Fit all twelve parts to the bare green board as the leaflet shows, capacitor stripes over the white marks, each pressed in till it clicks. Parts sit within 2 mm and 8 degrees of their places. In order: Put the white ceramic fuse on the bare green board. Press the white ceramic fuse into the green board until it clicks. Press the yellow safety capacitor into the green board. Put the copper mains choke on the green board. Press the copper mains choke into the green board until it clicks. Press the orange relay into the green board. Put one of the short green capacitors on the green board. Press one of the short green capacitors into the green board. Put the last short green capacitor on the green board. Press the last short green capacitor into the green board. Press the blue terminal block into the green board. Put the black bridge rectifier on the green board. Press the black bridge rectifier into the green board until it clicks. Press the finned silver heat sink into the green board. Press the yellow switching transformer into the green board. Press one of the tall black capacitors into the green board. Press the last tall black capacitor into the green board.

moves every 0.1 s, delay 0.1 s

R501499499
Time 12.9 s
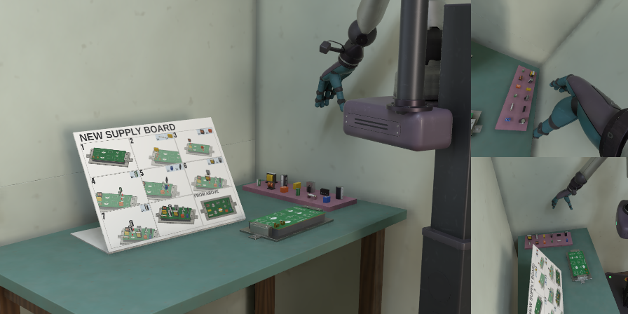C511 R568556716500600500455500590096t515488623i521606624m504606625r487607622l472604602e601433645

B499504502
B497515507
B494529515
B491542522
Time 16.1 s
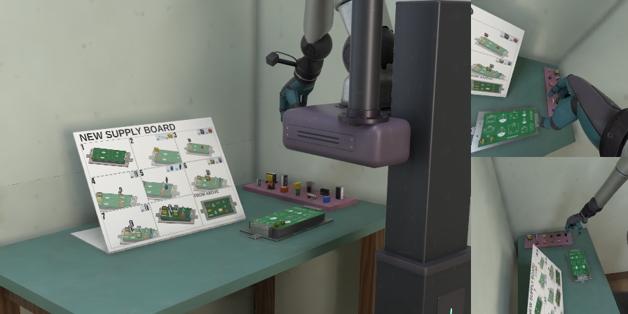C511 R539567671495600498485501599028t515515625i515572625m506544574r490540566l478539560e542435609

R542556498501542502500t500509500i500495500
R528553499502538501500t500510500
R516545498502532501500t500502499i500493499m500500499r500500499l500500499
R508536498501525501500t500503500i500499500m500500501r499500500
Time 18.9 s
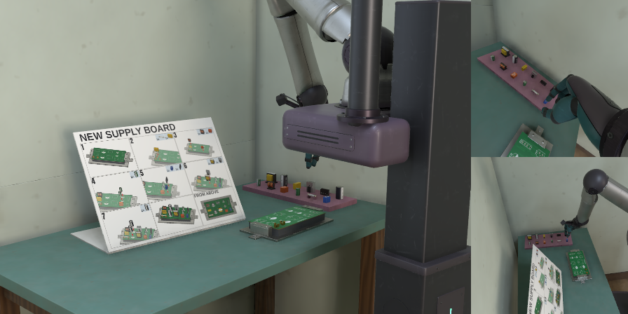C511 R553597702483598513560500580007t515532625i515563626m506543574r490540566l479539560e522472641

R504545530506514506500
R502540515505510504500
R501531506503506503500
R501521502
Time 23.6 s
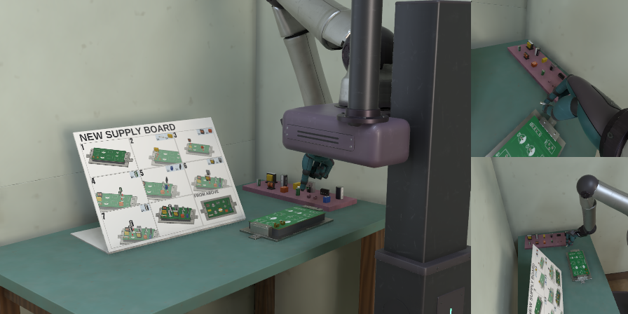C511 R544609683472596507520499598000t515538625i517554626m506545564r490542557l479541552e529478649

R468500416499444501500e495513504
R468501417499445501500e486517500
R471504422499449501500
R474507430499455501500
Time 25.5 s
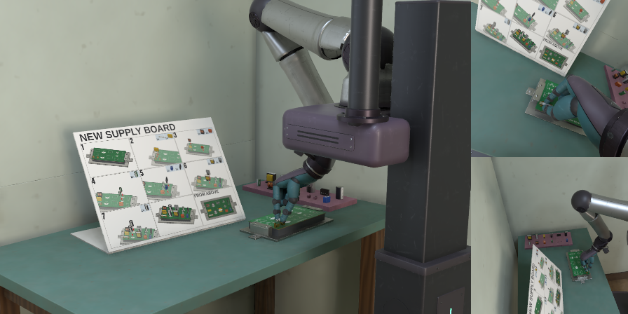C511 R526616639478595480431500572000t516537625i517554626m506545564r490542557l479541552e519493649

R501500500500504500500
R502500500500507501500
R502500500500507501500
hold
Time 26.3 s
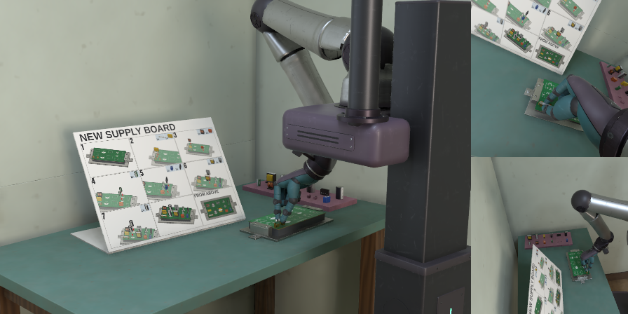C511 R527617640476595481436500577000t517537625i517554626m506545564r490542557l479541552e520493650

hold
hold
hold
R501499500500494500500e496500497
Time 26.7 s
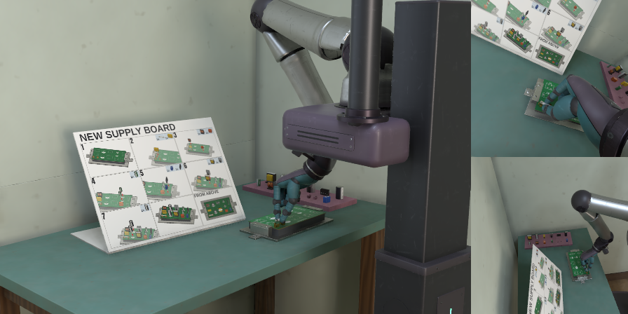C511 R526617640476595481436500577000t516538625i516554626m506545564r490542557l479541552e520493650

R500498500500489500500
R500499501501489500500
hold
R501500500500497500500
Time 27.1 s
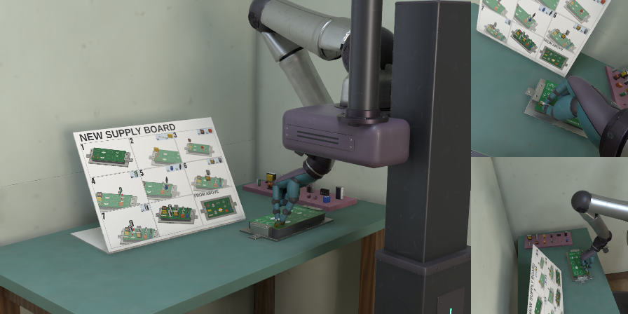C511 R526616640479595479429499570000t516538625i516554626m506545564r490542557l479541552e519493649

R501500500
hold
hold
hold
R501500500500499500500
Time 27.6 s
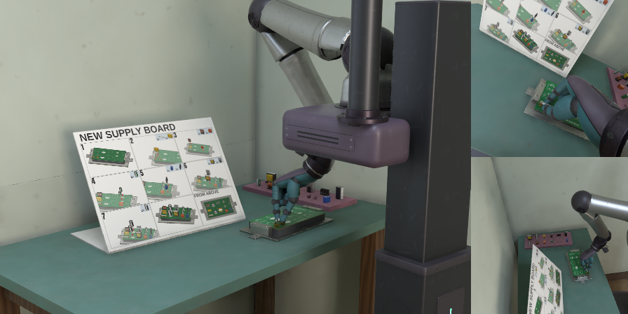C511 R526617640479595479428500569000t516538625i516554626m506545564r490542557l479541552e519493649

hold
R501501500
R501502500
R500502500
R500502500t500509497
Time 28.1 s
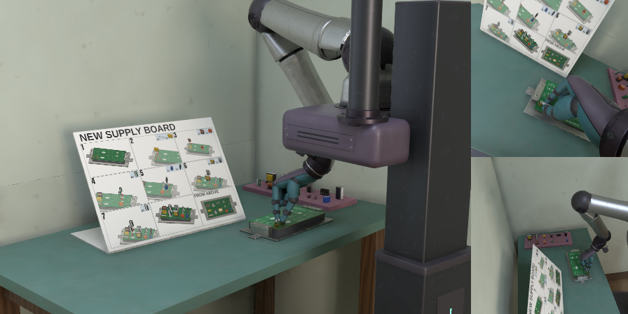C511 R526617640479595478427500569000t516538625i516554626m506545564r490542557l479541552e519493649

R500502500
hold
hold
hold
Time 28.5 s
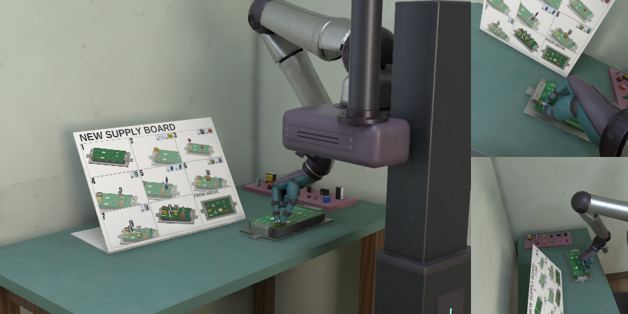C511 R526618640479595478427500569000t516537625i516554626m506545564r490542557l479541552e519494649

Rt501504499i501496499
Rt500501500i500501500
Rt500498500i500502500
Rt500496500i499504500
Rt500494499i499508499m500500502r500500502l500500502
Ri499506499m500498504
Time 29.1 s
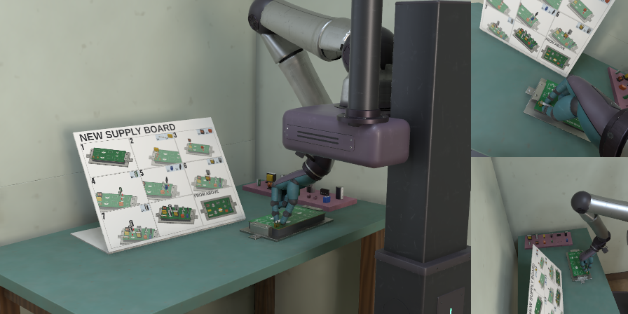C511 R526618640479595478427500569002t516534625i516557626m506545564r490542558l479541552e519494649

Rt500499500i500503500m500499504r500498506l500498505
Rm500498505r500499505l500499503
R501497499r500499505l500500503
R501494499m500499503r500500502l501500502
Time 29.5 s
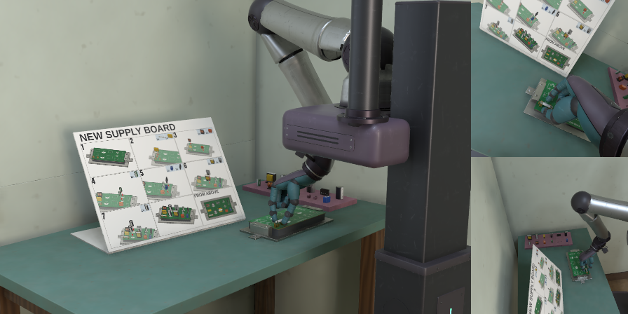C511 R526618640479595478427500569006t516532625i516562626m506543570r490540563l478539557e519494649

R501492500m500500502r500500502
hold
R501496500t499501500m500501502l500500501
Rl500500501
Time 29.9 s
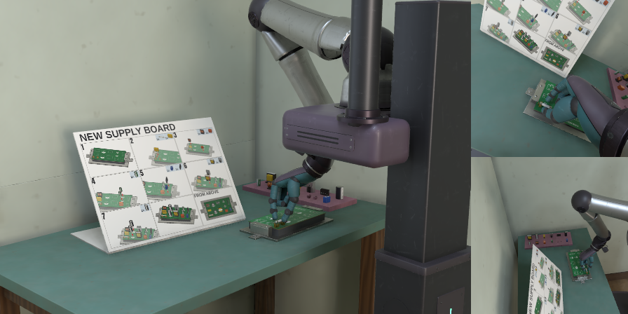C511 R526616640479595478428500569005t516532625i516561626m507542572r490540566l479539558e519492649

hold
Rm500501501
hold
R500499499t500506500i500494500
R500497499
R500496498503499498500t500506500i501493500
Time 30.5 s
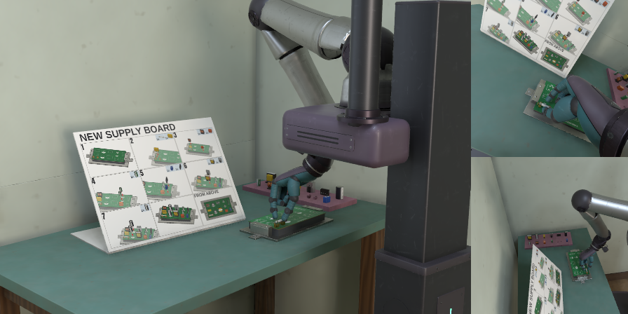C511 R526616640479595478427500569000t515536625i516559626m507544574r490540566l479539559e519491649

R499497498506499494500t500506499i501493499
R499498498510500491500t500506498i501493498
R498499497512500489500t502518493i503481492m500500498r500500498l500500499
R499502497511500490500t503523490i505477489m500500497r500500497l501500497
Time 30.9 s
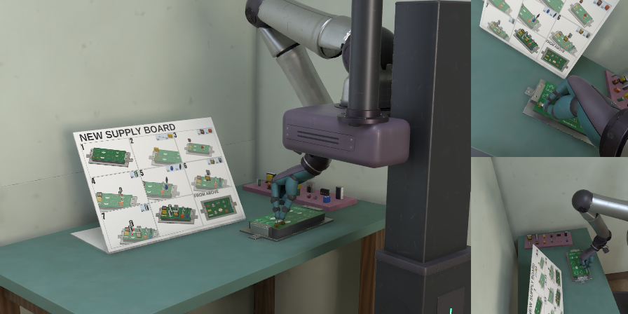C511 R526615640485598485427500568000t515541624i517552626m507544574r490540566l479539559e514489644

R501508497t501513495i501486494m500500497r500500497l501501497
R502512498t501503499i499497499m500500497r500500497
R503512499t502502499i501498499m500500497r500500497l500500498
R503509499t502505498i502494498m500500497l500500498
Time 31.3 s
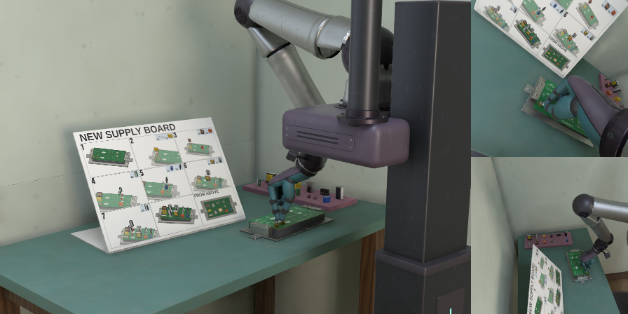C511 R526617640492599492427500568000t514542624i517552626m507544570r490540562l479540556e510492642

Rr500501499l500500499
Rt501505499i501493498m500500501r500501501l500500501
hold
Rt501506499i500492497
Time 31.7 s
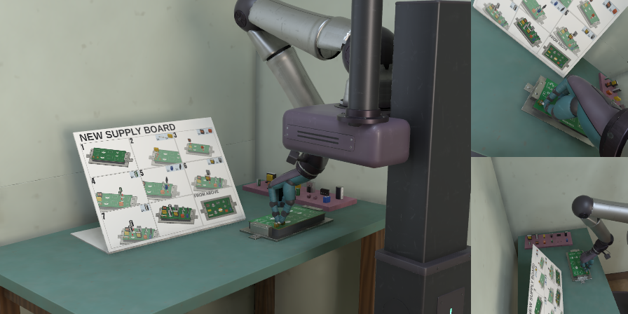C511 R526618640492599493427499568000t515543623i518552626m507544568r490541561l479540555e510492642

hold
hold
R502494501500500499500t501504499i501494498m500500501r500499501l501500501
R503483506t501496500i500502500m500500503r500500502l500500502e501480493
R506474523501500499500t501489500i499510500m500500504r500500502
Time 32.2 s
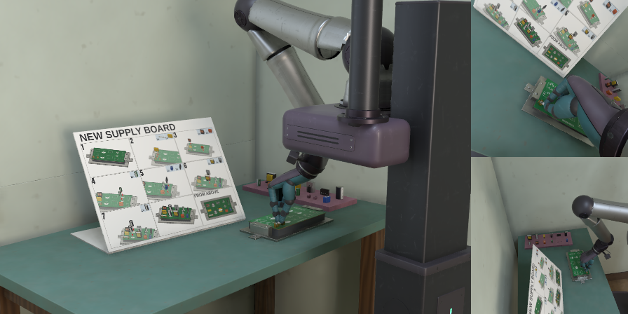C511 R526617640493599492427500568000t515543624i517552626m507544570r490541563l479540556e510490641

R509469543502501499500t500487500i498512500r500500502l500500502
R513472564503501497500r500500502
R515477577504501496500i499505500
R517484585505501495500r500499501l500499501e521481506
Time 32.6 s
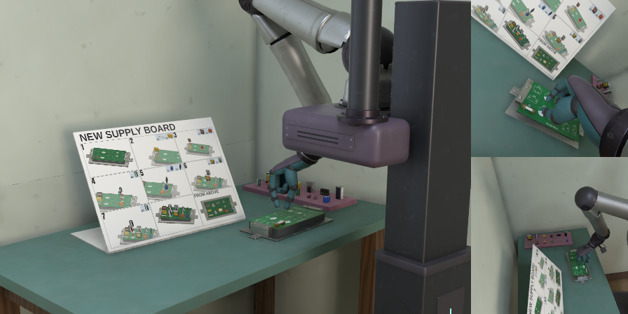C511 R529608654495600495427500569009t515530624i515563625m507544574r490541565l478540559e516478641

R518490588506502495500e518493510
R518494590506502495500e515503513
R517497590506502494500
R517498590507502494500
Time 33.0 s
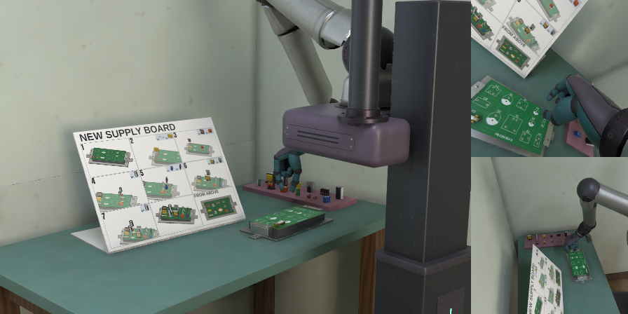C511 R535606682500600500429500570010t515529624i515564625m507544574r490540566l478539559e522477644

R516498589507502494500
R517499589507502494500
R517500588507502494500e515529521
R516502585507501494500
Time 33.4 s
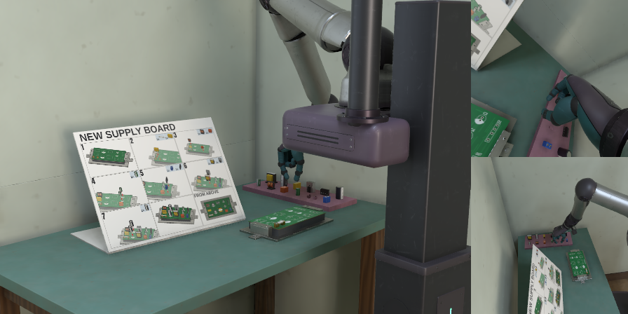C511 R541605710507600506430501571010t515529624i515564625m507544574r490540566l478539559e527484651

R515504580506501494500
R513506571506501495500
R511508560505501496500
R508511543
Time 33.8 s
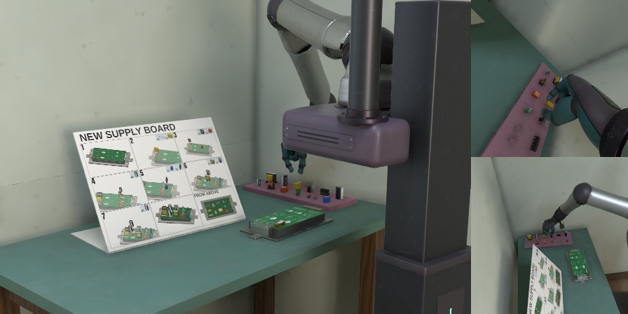C511 R546607736513598512431501572010t515529624i515564625m507544574r490540566l478539559e532495657

R505513528
R503512514
R501509506
R500504501501500500500
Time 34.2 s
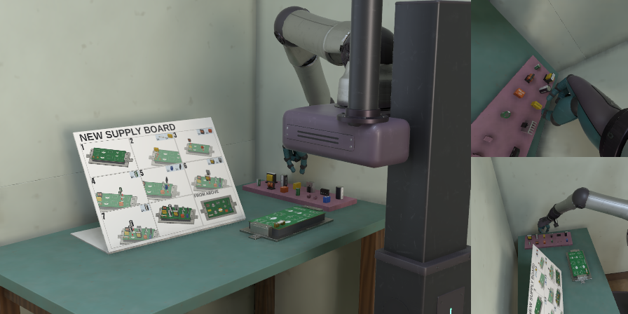C511 R548611745515598513431501572010t515529624i515564625m507544574r490540566l478539559e535502659

hold
hold
R500500499
hold
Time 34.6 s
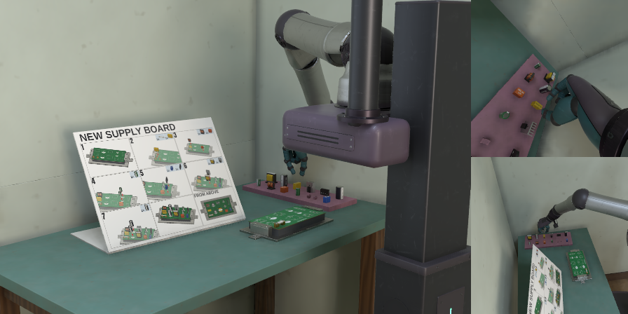C511 R548611746515598514431500572010t515529624i515564625m507544574r490540566l478539559e535502659

hold
R500505499
R500512500
R500519500
R500521500
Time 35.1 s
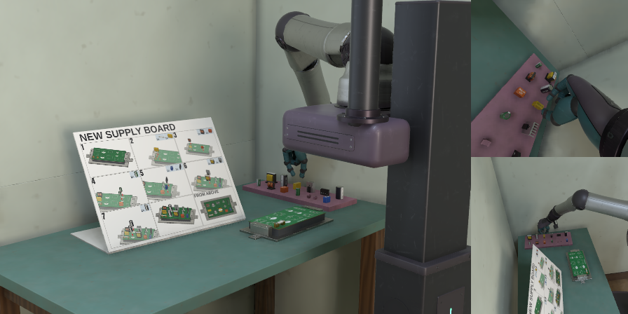C511 R548614746515598514431500572010t515529624i515564625m507544574r490540566l478539559e536505660

R500519499
R500515499
R500509499
hold
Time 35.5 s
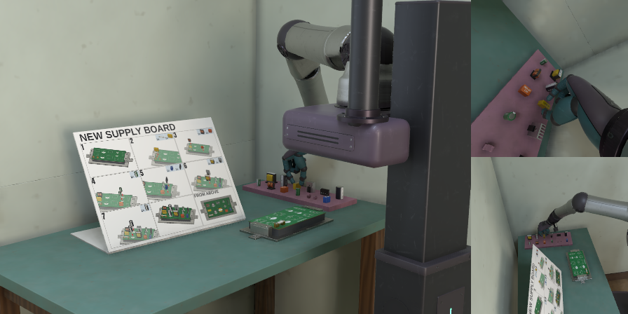C511 R548620746515598514431500572010t515529624i515564625m507544574r490540566l478539559e537509661

R500501499
Rt501505500i501495500
hold
Rt500504500i500495500
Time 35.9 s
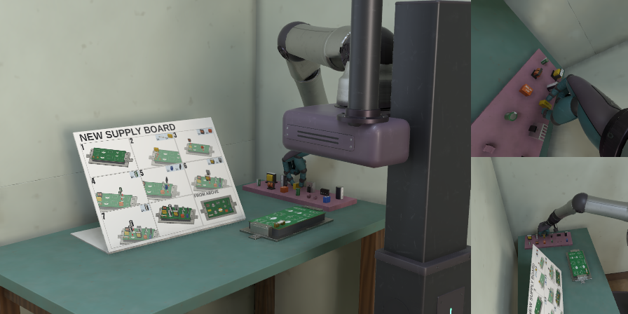C511 R548621746515598514431500572005t515532624i516561626m507544574r490540566l478539559e537510661

Rt500503500i500495500
Rt500503500i501495500
Rt500504500
Rt500503499i500496498
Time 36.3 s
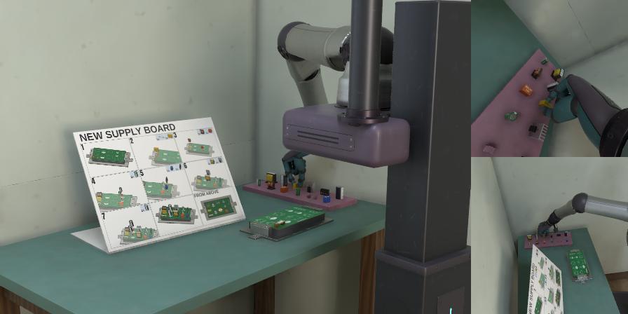C511 R548621746515598514431500572002t515534624i516558626m507544574r490540566l478539559e537510661

Ri500496498m500500497r500501498l501501498
Rt501506498i501494498r500500497
Rm500500497r500500497l501500497
Rm500500497r500500497l500500498
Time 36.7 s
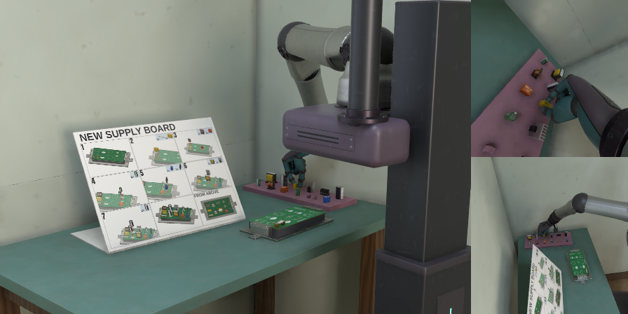C511 R548621746515598514431500572001t515535624i516557626m507544571r490540563l479540557e537510661

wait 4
R500499499
hold
hold
R500487499
R499476496
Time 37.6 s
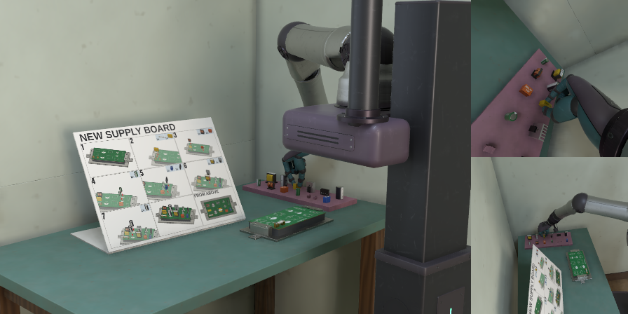C511 R548620746515598514431500572001t515535624i516557626m507544569r490540561l479540556e537509661

R496466482
R491465462
R484472439e467450475
R480480422e461453469
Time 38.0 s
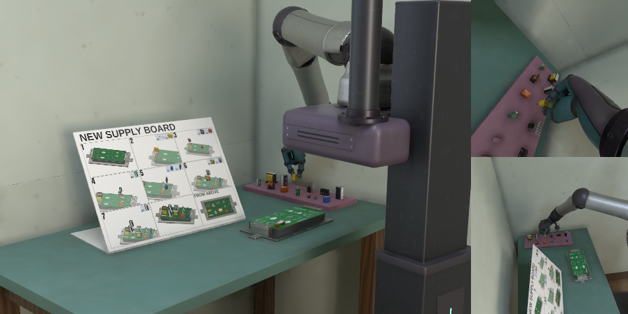C511 R545610737515598515431500573001t515535624i516557626m507544569r490540561l479540556e531496657

R478489411500500499500e457461464
R477494406e456468461
R477498404e456476459
R477499403500500500500e456483457
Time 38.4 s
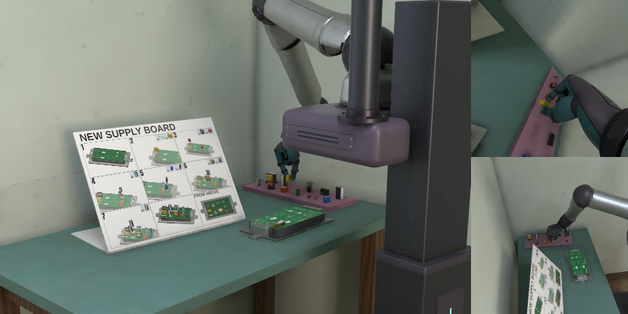C511 R537607710515598515431499573001t515535624i516557626m507544569r490540561l479540556e517485645

R478500403e456489454
R478500404
R478501405500500499500
R478501406
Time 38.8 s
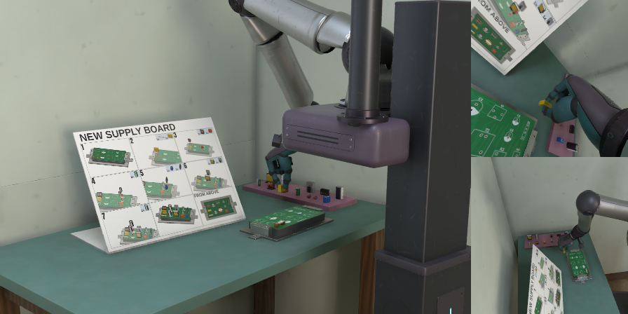C511 R529607679515598515431499573001t515535624i516557626m507544569r490540561l479540556e503482630

R480503410
R482506416e464510443
R486510429
R488513443
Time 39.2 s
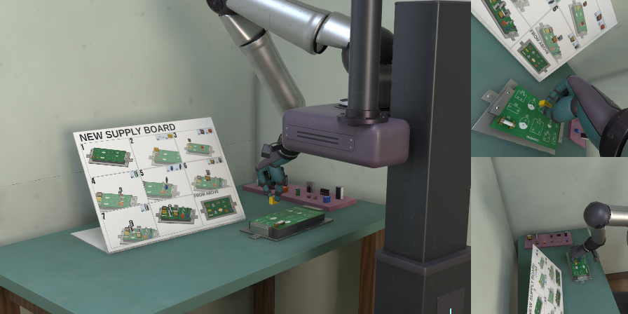C511 R522609652516598516431499573001t515535624i516557626m507544569r490540561l479540556e491484613

R493516463501500500500
R497518480
R500515493500500500500
hold
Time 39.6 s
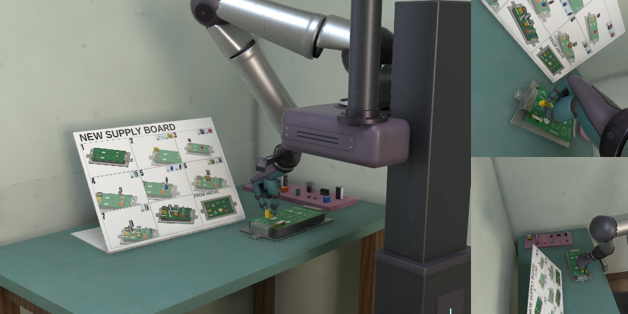C511 R519614643516597516431499573001t515535624i516557626m507544569r490540561l479540556e486491606

R501504501
hold
hold
hold
hold
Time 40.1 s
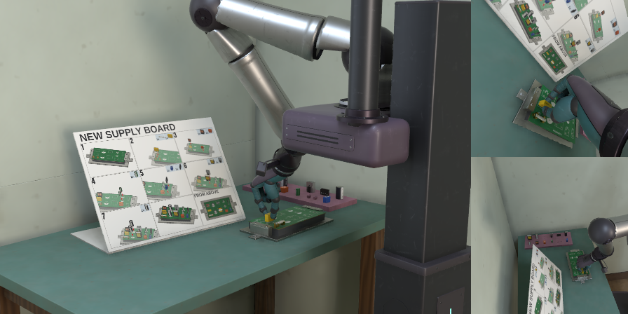C511 R519615643516597516431500573001t515535624i516557626m507544569r490540561l479540556e486492607

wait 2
Rt502505499i500495499m500500499r500501499l500500499
R502500500
R502500501
hold
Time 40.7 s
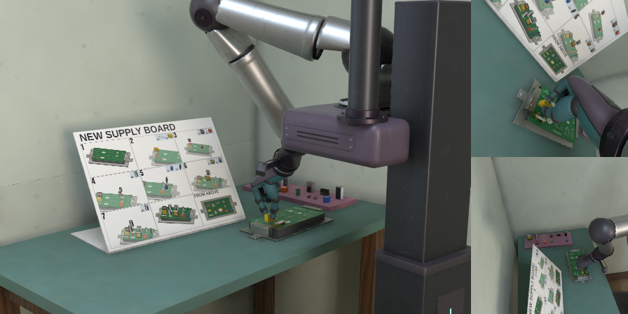C511 R520615643516597516431500573001t516535624i516557626m507544568r490541561l478540555e486492607

R502500501
hold
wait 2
R502499500501495501500
R503499500501490501500
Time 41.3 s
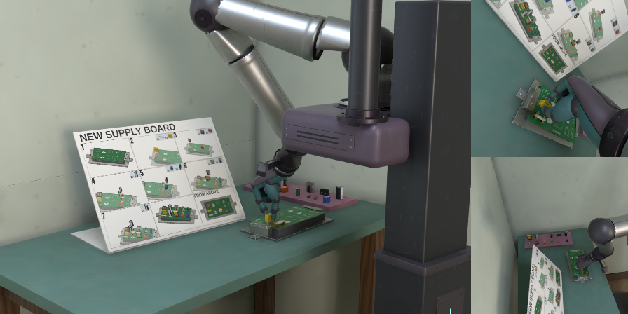C511 R520616644516597516431499573001t516535624i516557626m507544568r490541561l478540555e486492607

R503499500501490501500
R502500501
hold
Rt500505499
